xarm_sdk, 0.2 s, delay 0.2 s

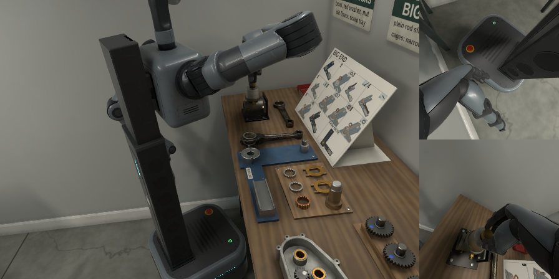R 388 -13 1022, -1 0 -100, 61 79 0, 22, tips 17 29 123, 25 67 124, 6 67 123, -13 40 65. L -62 238 469, -75 -5 -66, -62 42 67, 96, tips 17 13 122, 29 -106 123, 6 -107 125, -18 -107 121. Base. Camera -265 -980 1501, 34 77 -54, 88 -46 -12
right.set_servo_cartesian([388.0, -13.2, 1021.6, -179.8, -0.3, 142.3])
right.set_gripper_position(191)
right.move_thumb(16.9, 28.7, 122.6)
right.move_index(25.3, 66.7, 123.5)
right.move_middle(5.6, 66.8, 123.0)
right.move_ring(-13.2, 40.3, 64.5)
left.set_servo_cartesian([-62.0, 237.6, 469.1, 134.5, -20.1, -104.7])
left.set_gripper_position(850)
left.move_thumb(16.9, 12.6, 122.0)
left.move_index(29.1, -106.0, 123.5)
left.move_middle(5.6, -106.9, 124.6)
left.move_ring(-18.0, -107.0, 121.0)
base.move(0.0, 0.0, 0.0)

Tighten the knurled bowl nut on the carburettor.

right.set_servo_cartesian([388.1, -11.4, 1022.4, -179.3, 0.0, 125.5])
right.set_gripper_position(49)
right.move_thumb(21.8, 65.9, 104.9)
right.move_index(23.3, 47.5, 117.4)
right.move_middle(5.6, 48.5, 115.9)
right.move_ring(-13.2, 40.3, 60.1)
left.set_servo_cartesian([-61.8, 237.7, 469.0, 134.5, -20.1, -104.7])
base.move(0.1, 0.0, 0.0)
